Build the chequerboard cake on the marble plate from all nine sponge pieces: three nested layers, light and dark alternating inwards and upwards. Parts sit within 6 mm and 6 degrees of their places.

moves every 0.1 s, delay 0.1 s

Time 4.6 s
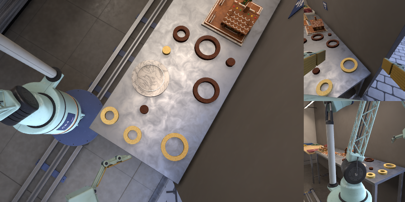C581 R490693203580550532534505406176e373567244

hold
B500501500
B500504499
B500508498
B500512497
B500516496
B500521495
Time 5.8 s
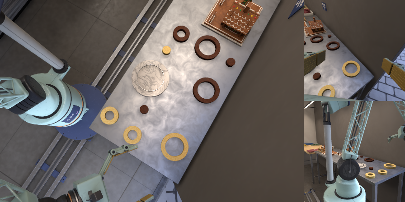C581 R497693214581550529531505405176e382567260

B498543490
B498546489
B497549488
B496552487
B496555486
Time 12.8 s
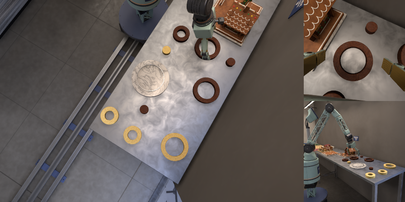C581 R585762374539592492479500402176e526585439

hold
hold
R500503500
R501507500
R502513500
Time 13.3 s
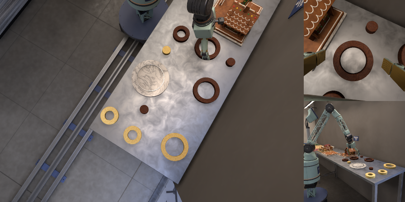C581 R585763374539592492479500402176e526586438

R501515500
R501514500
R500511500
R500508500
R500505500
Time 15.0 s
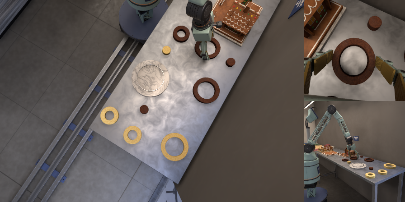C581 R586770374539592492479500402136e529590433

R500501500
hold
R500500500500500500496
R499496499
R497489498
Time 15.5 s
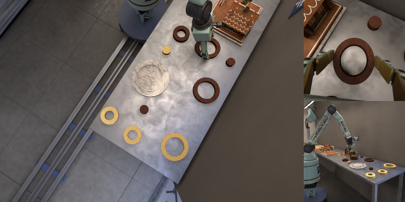C581 R586770374539592491479500402133e529589433

R490480494500501500500
R481475490500502500500
R470475484500505500500
R462478478500509500500
R458483475500512500500
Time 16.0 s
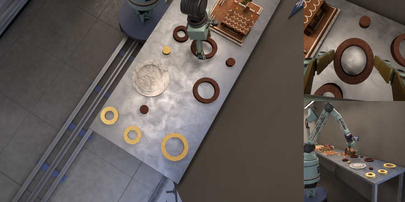C581 R573758367539591488471500404130e518583439

R456487475500513501500
R456491475500514501500
R455492475500516501500
R455494475500517501500
R455496475500517502500
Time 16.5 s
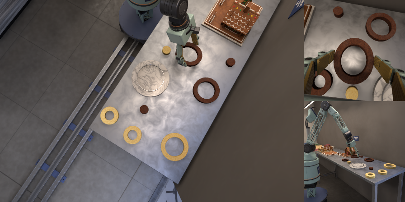C581 R549752353535591479446501416130e505581440

R454499474499517502500
R454499474499517502500
R454500474499517502500
R455502474499516502500
R455504474500515502500
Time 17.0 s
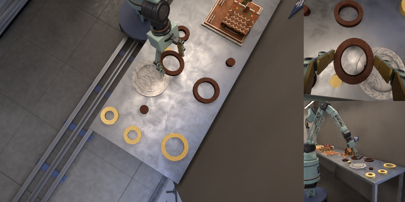C581 R524752340527592470424501435130e496582438

R456505475500513501500
R458507476499510501500
R463509480499507502500
R471511483499504502500
R478511488
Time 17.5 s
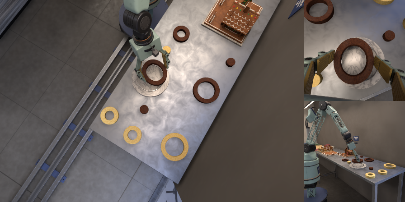C581 R504755328522592467415501448130e488586430

R487510493
R495507496
R499504499
R500502500
hold
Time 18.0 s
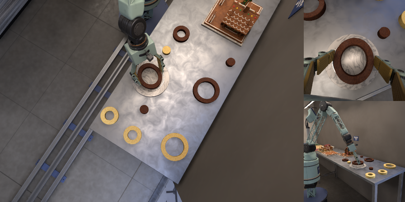C581 R500759326521592466414500448130e486588427

hold
R502504500
R503507500
R502509500
R500508500
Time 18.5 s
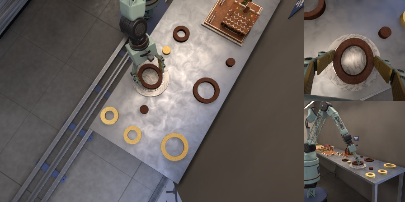C581 R501761326520592466414500448130e487589425

R500508500
R500508500
R500506500
R500504500
hold
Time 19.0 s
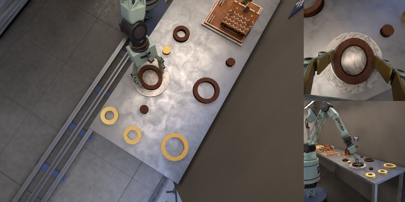C581 R501765326520592466414500448130e486591422

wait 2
R500500500500500500534
R500499500
hold
R500497500
R499494499
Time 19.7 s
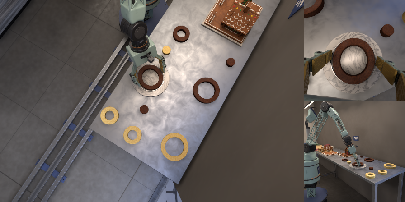C581 R501764326520592466414500448159e486591423

R498490496
R496482485
R492476473500501500500
R488478461499502500500
R486484452499503499500
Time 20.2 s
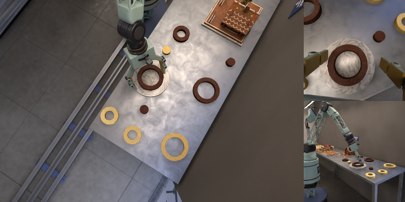C581 R497755315520592466414500450164e485590424

R485490447498504499500
R484493446497504499500
R485495446497504499500
R485498445496505499500
R485501446496505500500
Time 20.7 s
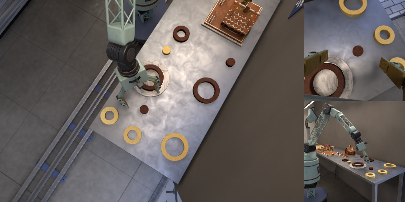C581 R489751287519591464410501456164e481601410

R485503446496505500500
R485505445495505499500
R485507446495504499500
R486508449496503500500
R488510454496503500500
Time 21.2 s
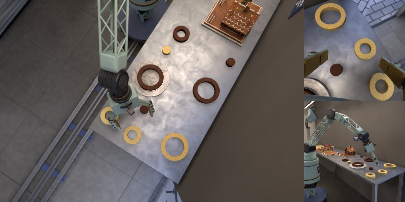C581 R480754259517590461407501462164e477618393

R491512463
R493513472
R497511483
R499509491
hold
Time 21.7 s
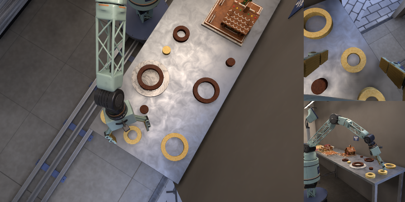C581 R476759246516590459407500464164e475630385

hold
hold
hold
R501503500500500500462
R501506500
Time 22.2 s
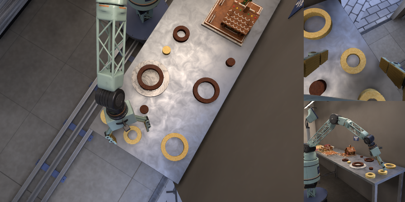C581 R476760245516589457407500464164e475629385

R501511500
R500513500
R500513500
R500511500
R500507500
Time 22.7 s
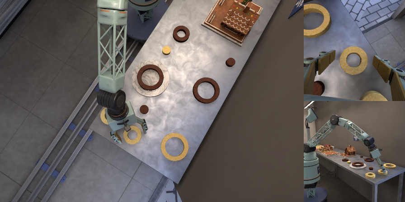C581 R477766245516589458407500464126e475632383

R500504500
hold
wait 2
R500500501500500500464
hold
R500500500
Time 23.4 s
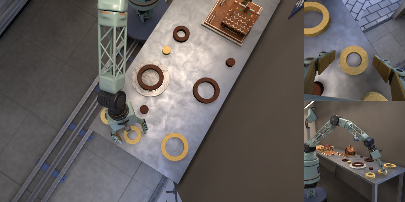C581 R477767246516589458407500464126e475632383

hold
hold
hold
hold
hold
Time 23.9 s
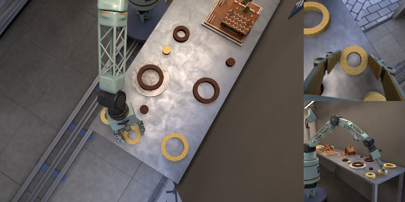C581 R477767246516589458407500464093e475632383

hold
hold
R501494501500500500497
R502487504
R504477515
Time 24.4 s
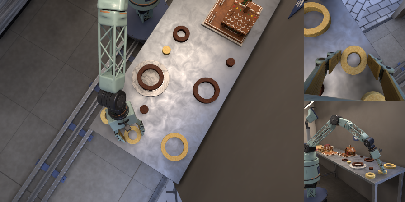C581 R477765246516589457407500464090e475630384

R507473526500499500500
R511471538500498500500
R514477546501497500500
R515482551502496500500
R515485553502496500500
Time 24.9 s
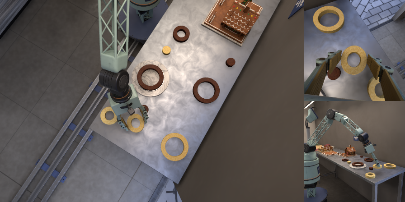C581 R483752267518588456408499461089e478610400

R516489553502495500500
R516492554502495499500
R516495554503495499500
R516495554503495500500
R517498554503495500500
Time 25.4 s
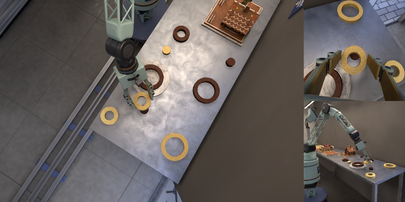C581 R492748296521588457411498454089e482594419

R517500554503495499500
R516503551503496499500
R514505546503497500500
R512507538
R509509529502498499500
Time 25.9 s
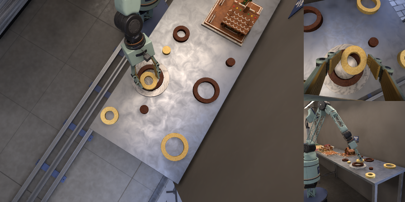C581 R499749321522589459414498450089e485584433

R506510518
R502509509
R501506503
hold
hold
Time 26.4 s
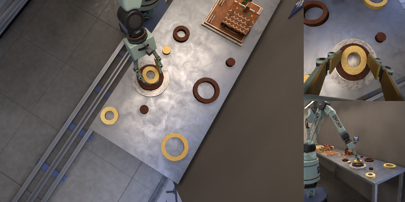C581 R501752327524589460414500449089e485584433

R500500500501500500500
hold
hold
R499504500
R499507500
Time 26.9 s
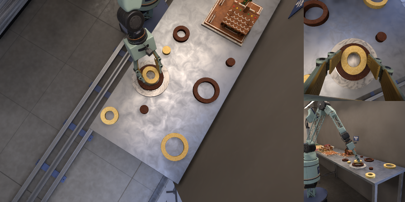C581 R501753327524589461414500448089e485585432

R499510500
R500510500
R500510500
R500510500
R499507500
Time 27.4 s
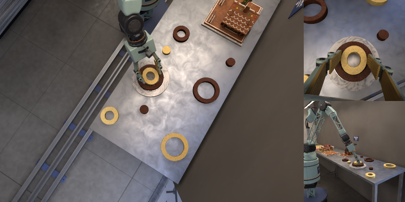C581 R501758326524589461414500448089e485587428

R500505500
hold
hold
hold
R500499500500500500525
hold
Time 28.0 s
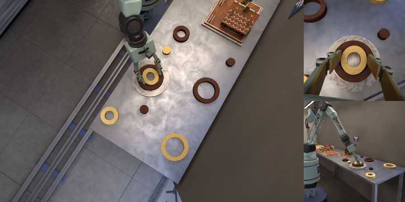C581 R501759326524589461414500449089e485588427

R500499500
R500498500
R500494499
R499490496
R497486485500501500500
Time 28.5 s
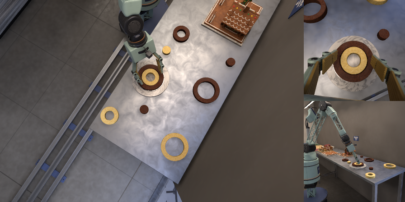C581 R501757326524589461414500449114e485587429

R495483473
R493487460500503500500
R491493451500504501500
R491501447500505501500
R491504447500505500500
